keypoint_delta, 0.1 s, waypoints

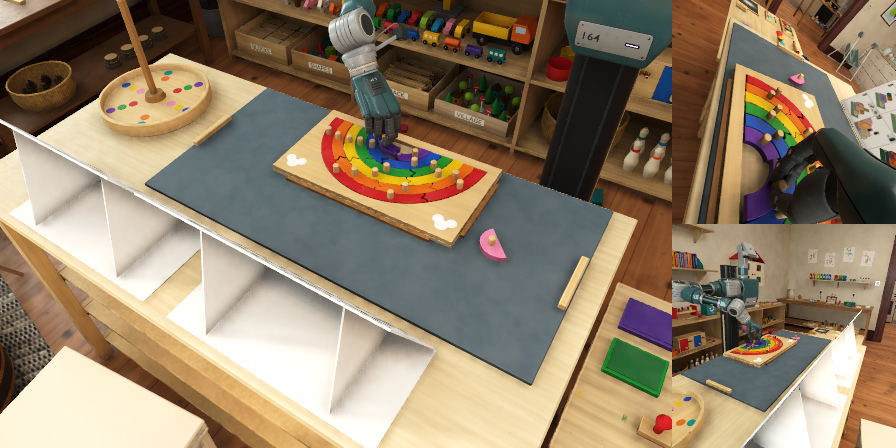R 60 721 924, 1 100 0, 44 0 -90, 6, tips 15 36 124, 24 56 126, 6 57 125, -10 41 63, -22 39 57. Base. Camera 780, -4 73 68, 100 6 0

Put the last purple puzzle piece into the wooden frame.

R500509499503499496498499507t501504499i499498499m500500499r500500500l500500501 B500500501
